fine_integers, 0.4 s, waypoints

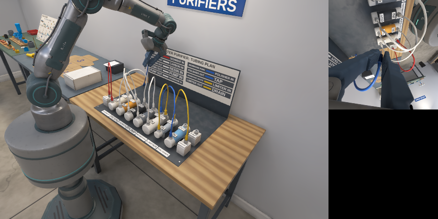R 546 54 303, -31 34 -89, -93 11 36, 10. Base. Camera 56 -876 727, 46 68 -57, 84 -54 4
54617,5403,30283,19520,-23265,-7408,1014,0,0,0

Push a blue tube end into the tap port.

60899,-8643,30188,22233,-23756,-5994,5,2,-2,0
